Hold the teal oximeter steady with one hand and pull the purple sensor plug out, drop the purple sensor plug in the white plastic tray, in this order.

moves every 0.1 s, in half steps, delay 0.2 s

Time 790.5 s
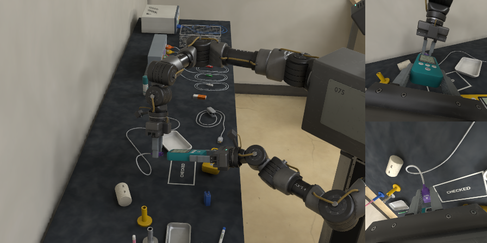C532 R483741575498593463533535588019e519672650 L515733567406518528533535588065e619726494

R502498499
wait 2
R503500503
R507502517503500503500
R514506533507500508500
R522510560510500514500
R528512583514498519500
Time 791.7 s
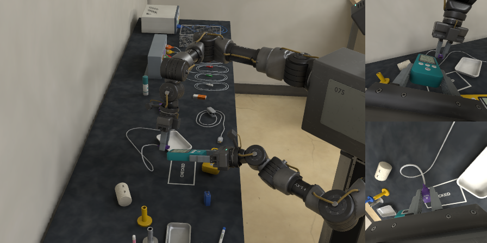C532 R489744592485595473527530591019e527673664 L515733567406518528533535588065e619726494

R535514600519498524500
R532512589516498520500
R524510568513498515500
R515506546507500510500
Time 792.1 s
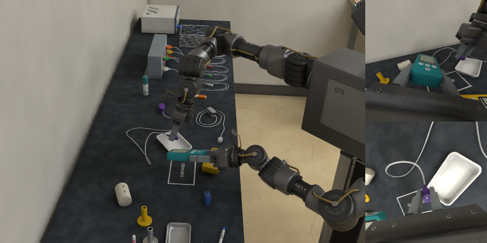C532 R496748614469594485521523595019e539672680 L515733567406519528533535588065e619726494

R508504521
hold
R500500500502500499500
hold
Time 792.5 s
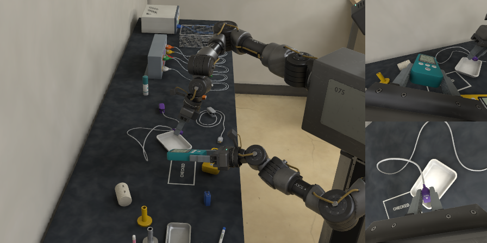C532 R500749625461591490519519596019e547671687 L515733567406518528533535588065e619726494

hold
hold
hold
hold
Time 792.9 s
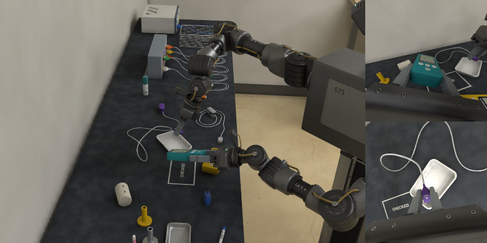C532 R499750625461592491519518597019e547671687 L515733567406518528533535588065e619726494

hold
hold
hold
R502512499
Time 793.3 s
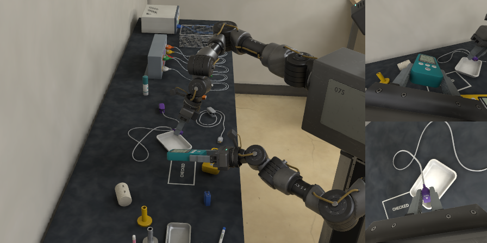C532 R499750625461592491519518597019e547671687 L515733567406518528533535588065e619726494

R502528499
R500540500
R500546500
R500542500
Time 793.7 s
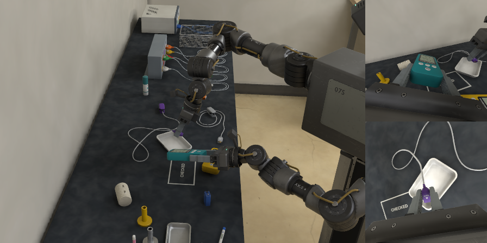C532 R500752625461592491519518597019e546672686 L515733567406518528533535588065e619726494

R502532499498500501519
R502516499
R502504499
hold
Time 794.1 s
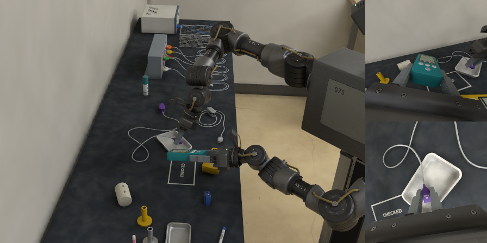C532 R499761625461592490519518596019e545672685 L514733567406519528533535588065e619726494

hold
hold
hold
R500484500
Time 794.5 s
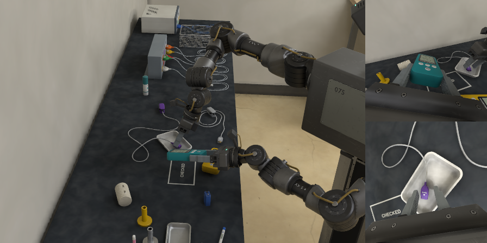C532 R499762625461592490519519596038e545672685 L515733567406518528533535588065e619726494

R502464499
R503440495
R503422489500500500540
R505418467498502499540
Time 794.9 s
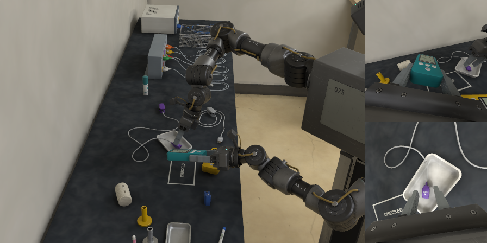C532 R499759625461592490519519596038e546672686 L514733567406519528533535588065e619726494

R509422443495504497540
R511438422493506496540
R512454411491508496500
R509470424493506496500e449488446 Le502500499
